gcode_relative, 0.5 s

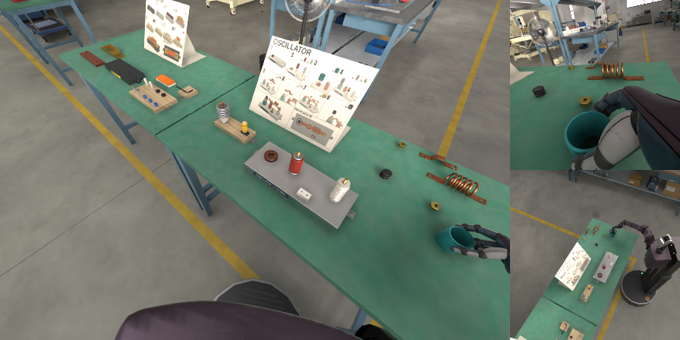R 377 -495 880, 39 66 -64, 87 -50 1, 55, tips 13 3 105, 20 70 105, 5 70 106, -8 34 55, -18 33 50. Base. Head 11 54. Camera 122 10 1398, 58 11 -81, 19 -98 0

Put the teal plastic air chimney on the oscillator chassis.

G91 G1 X0.2 Y-0.1 Z6.8 A0.0 B0.0 C0.0 S36.5
M100 (thumb) 0.8 23.6 -2.0
M100 (index) -1.1 -11.2 -0.9
M100 (middle) 0.0 -8.5 -2.1
M100 (ring) 0.3 -0.8 -3.4
M100 (little) 0.6 0.1 -3.0
